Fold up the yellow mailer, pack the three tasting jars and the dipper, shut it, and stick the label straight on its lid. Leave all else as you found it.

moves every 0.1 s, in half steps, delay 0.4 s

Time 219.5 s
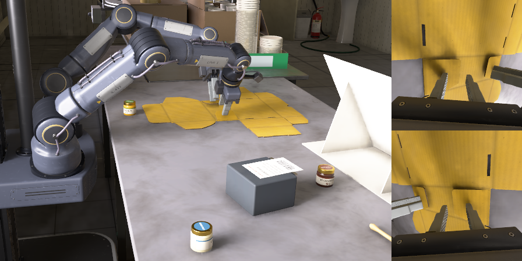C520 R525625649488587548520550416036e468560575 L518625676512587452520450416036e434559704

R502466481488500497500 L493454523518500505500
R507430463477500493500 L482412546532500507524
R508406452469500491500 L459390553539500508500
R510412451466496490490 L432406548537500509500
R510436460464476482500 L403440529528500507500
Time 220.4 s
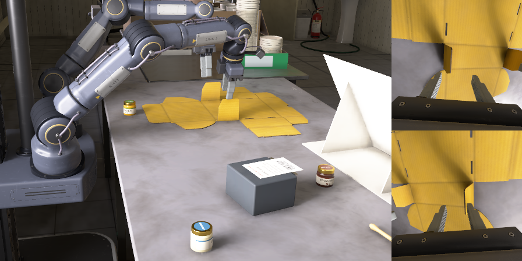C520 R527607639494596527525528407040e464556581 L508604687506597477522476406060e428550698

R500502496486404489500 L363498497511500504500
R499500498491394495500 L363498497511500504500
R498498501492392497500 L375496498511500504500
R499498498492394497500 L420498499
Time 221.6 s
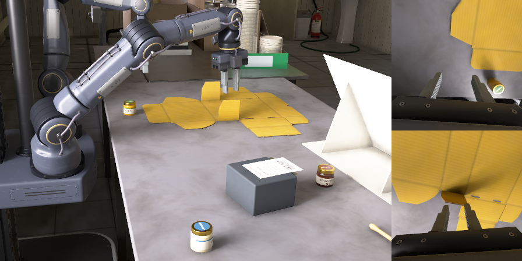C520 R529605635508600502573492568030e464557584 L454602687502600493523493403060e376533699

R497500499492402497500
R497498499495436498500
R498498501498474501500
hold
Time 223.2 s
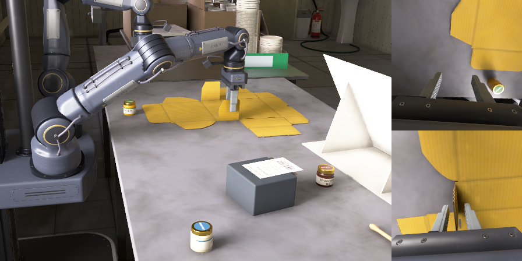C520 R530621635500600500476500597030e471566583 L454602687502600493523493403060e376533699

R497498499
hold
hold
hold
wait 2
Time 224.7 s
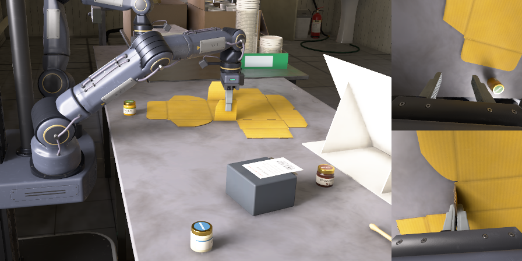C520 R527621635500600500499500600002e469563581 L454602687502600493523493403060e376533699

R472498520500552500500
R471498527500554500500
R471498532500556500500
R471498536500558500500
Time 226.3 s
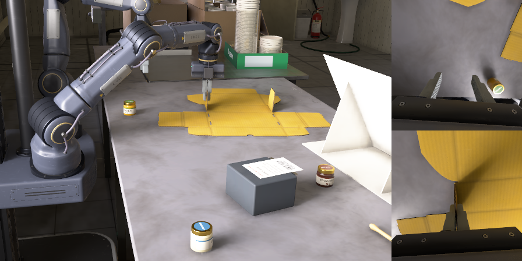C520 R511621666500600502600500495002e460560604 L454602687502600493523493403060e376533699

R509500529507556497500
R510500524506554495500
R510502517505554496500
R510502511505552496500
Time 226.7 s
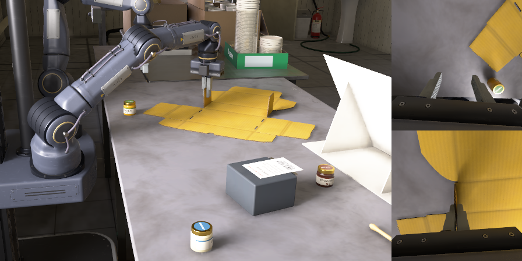C520 R512621674503600505588500453002e459565612 L454602687502600493523493403060e376533699

R509502505505546496500
R507502497505542496500
R506502495505540496500
R505504491505536496500
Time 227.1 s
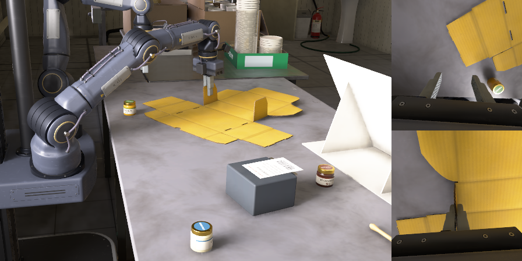C520 R514620678507600505564499423002e458567616 L454602687502600493523493403060e376533699

R501504488503532496500
R500504487502528495500
R500504487500524496500
hold
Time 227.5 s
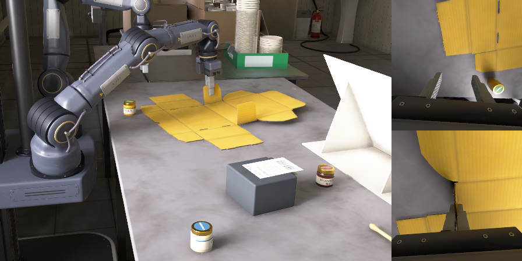C520 R515620678510599505542500409002e457566616 L454602687502600493523493403060e376533699

R501506493500506500522
hold
hold
hold
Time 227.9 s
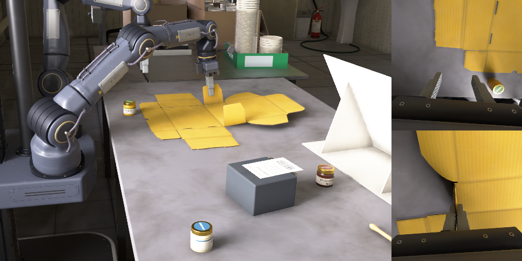C520 R515620676513599503524500403002e456563615 L454602687502600493523493403060e376533699

hold
hold
R497488495
R490450489
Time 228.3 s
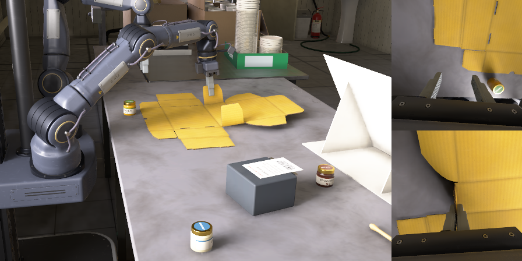C520 R515621676512599503523500403013e456563615 L454602687502600493523493403060e376533699

R483412475500500500536
R476418441499500503500e487448446
R472446405498500505500
R471470385499500507500
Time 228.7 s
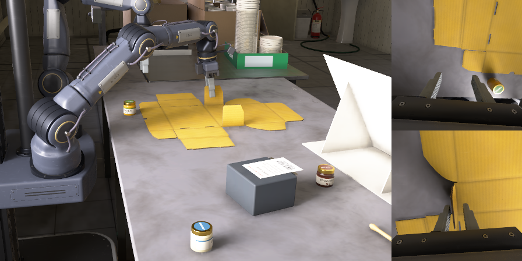C520 R515617675513599503523500403024e455562614 L454602687502600493523493403060e376533699

R469480380499500507500 L500500491
R462488381499498507500 L509506454
R453492380499500507500 L518512418
R444496389502500508500 L514510433
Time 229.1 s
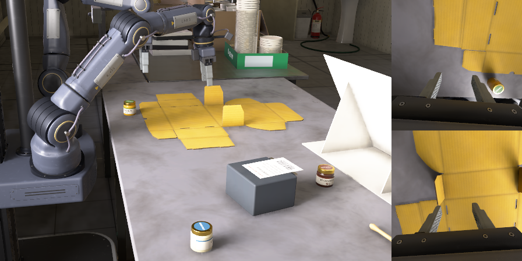C520 R510605658510599503523500403060e451549599 L454602687502600493523493403060e376533699

R437500393503500507500 L504504471
R434500396503500505500
R433502394503500505500
R433502394501500506500
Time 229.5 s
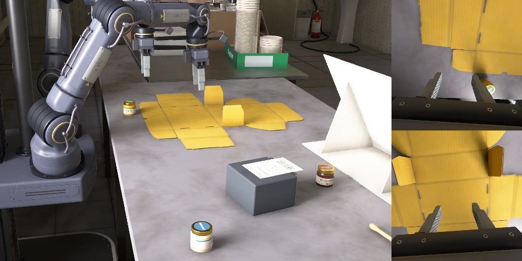C520 R501603634505600503523502403060e442538578 L457604675501600494523494403060e381532698

R433502393501500506500
R434502396503500505500
R440502403503500505500
R461500439
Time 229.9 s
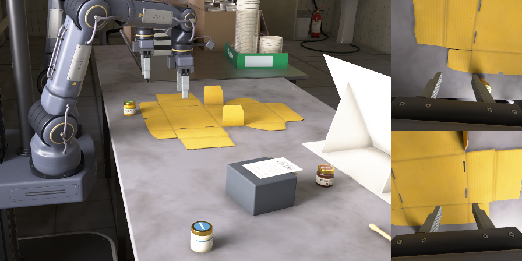C520 R487604612502600505523505403060e427533559 L457604675501600493523493403060e381532698

R485500478
hold
R500498500
R500504500 L498506501
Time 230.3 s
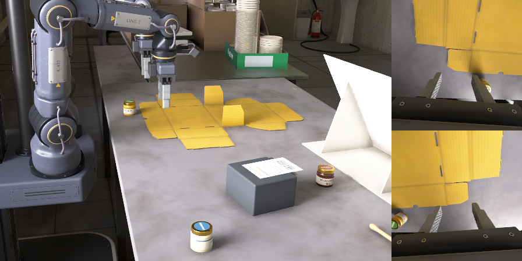C520 R476604594499600507523507403060e412532547 L457604675502600493523493403060e381532698

R504538500 L503538501
R510574502 L508574503
R512592503500498500500 L511594504
R511590504 L510592502
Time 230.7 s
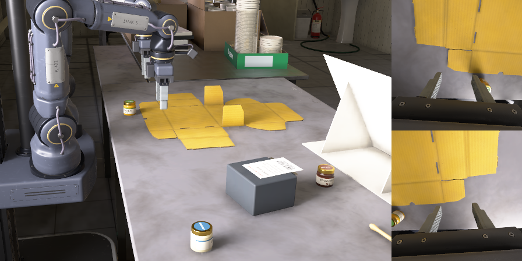C520 R476605594499600507523507403060e412532547 L457604675502600493523493403060e381532698

R506570504 L504568500
R500544504 L500544496
R496530506 L499530494
R496524506 L499526494
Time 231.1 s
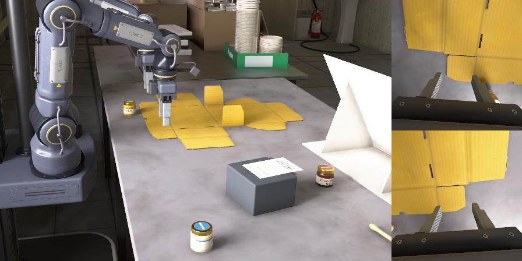C520 R479622594498600507524507403060e419533551 L459622676501600494523493403060e389533698

R497516504 L500514496
R499510503
hold
hold
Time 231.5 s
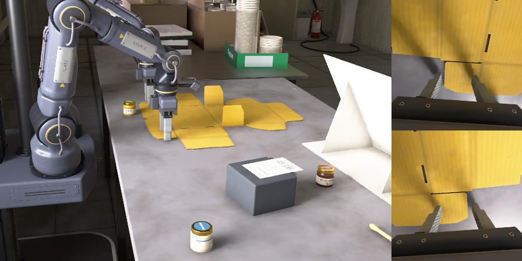C520 R479629595499600506524507403060e423533553 L459630675502600494523494403060e393534698

R497506512 L501506488
R494504520 L504502480
R494496520 L504494480
R495486513 L501486488
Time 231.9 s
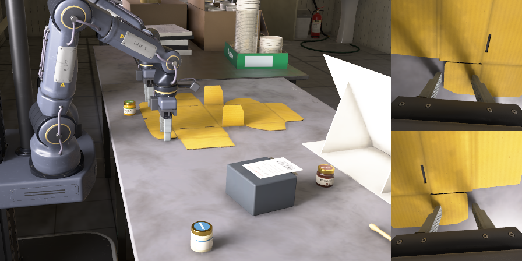C520 R479630595499600505524505403060e423533553 L459630675501600495523495403060e393534698

R496474511 L500474491
R494466512 L500464487
R493460519 L502458481
R494458520 L503458479
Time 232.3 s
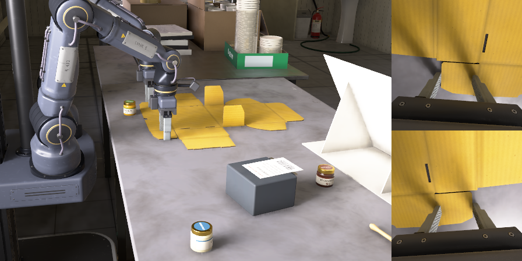C520 R478629597499600505524505403062e423533554 L460629673501600495524495403062e394534698

R498476501 L499476498
R504500480 L493500519
R504528476 L492528524
R501544488 L494544512
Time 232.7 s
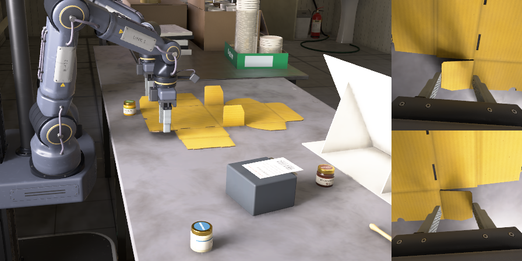C520 R478622599499600505524505403062e421533553 L460621671501600495524495403062e391533697

R497540504 L500540496
R495520513 L502522486
R494500514 L501500484
R494486512 L501486488
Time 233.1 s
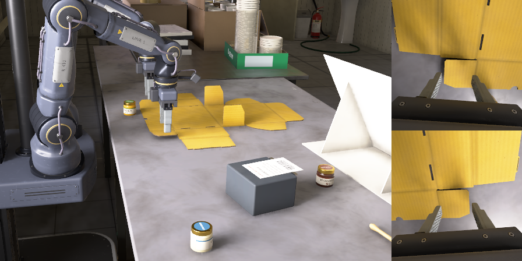C520 R479626596498600507524507403060e422533552 L459626674502600494523493403060e391533698

R494468516 L503468483
R492456526503500501473 L505456473497500499474
R490450538508500503500 L506450462492500497500
R487452551515500504500 L510452451485500496500
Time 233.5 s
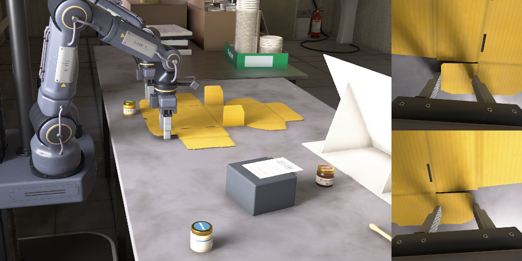C520 R478628597499600506524506403063e423533553 L460628672501600494524494403062e393534698

R484464563527500505500 L513462436472500493500
R483476566537500507500 L515476430464500491500
R484496563540498510500 L513498434462502490500
R484518554540500510500 L511518444462502490500
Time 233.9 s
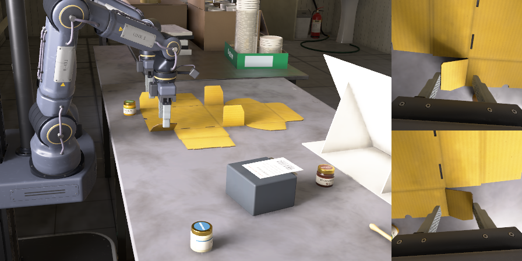C520 R477618603497600509523510403060e421532553 L461618667502600491524490403061e391533697

R490532543533500509500 L509532458465500492500
R490534534527500505500 L507534468472498493500
R493532523520500504500 L502534477480500496500
R494528512512500503500 L500528487488500497500
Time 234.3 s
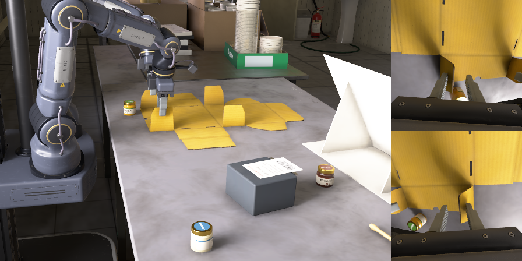C520 R474617616491593535522536409036e421533552 L464617654508594466522465409036e391533698

R495518504 L499518494
R496506502
hold
hold
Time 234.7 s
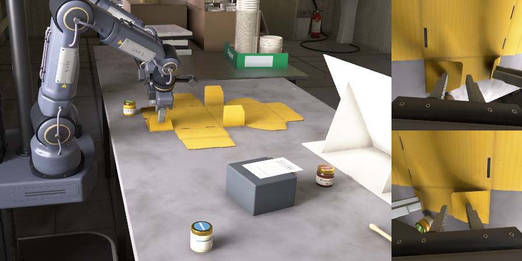C520 R473624621488587547521549415035e424533553 L466624649511588453521452415036e394534700

hold
R497498499498500501500 L499494503503500501500
R497482495488500497500 L500460522514500502500
R498464483475500490495 L504418545527500505500
R498460468465504477500 L510398557535500508500
R498468454461506465500 L522406560537500507494
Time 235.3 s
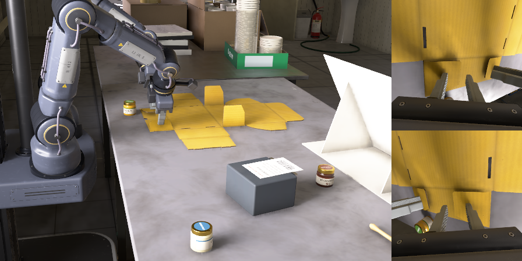C520 R473625621488587548521550416035e426534553 L466625649512587452521451416036e395535700

R498480445462508454500 L558436556532498502500
R497490444468508447500 L591474547527498496500
R501500457479508439500 L612502539523498493500
R505502473493506435500 L617510535520498490500
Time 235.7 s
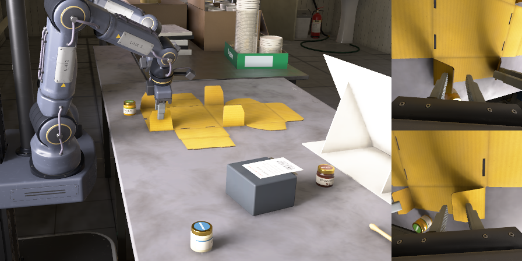C520 R473619617499595531524530408035e417532550 L468609658508595469522468408036e391533698

R504502489500504458500 L616514533517498490500
L618514534519498489500
R500500500501500497500 L618516534518498491500
L614520534517498494500
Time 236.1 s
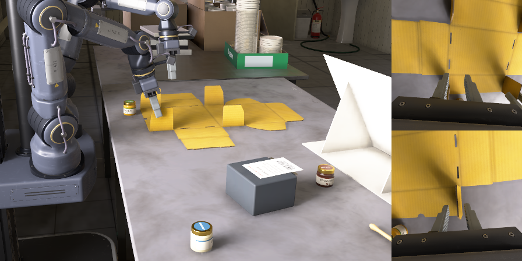C520 R473617608533594513525504403030e407533544 L484604666510598485523483404030e403535695

L588540526510500511500
L564562518500500529500
L537566511495500531500
R500498500500500500470 L513552505496500524470
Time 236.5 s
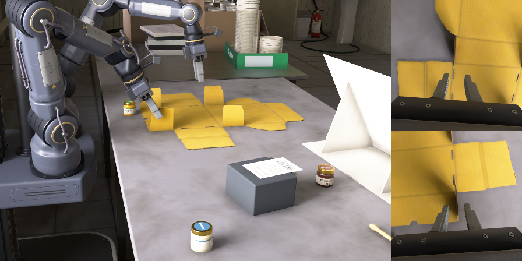C520 R473618606550586513524500403030e403534541 L511607674516599499524496403030e427546688

L498524501497500512500
hold
L497500499
L497500499
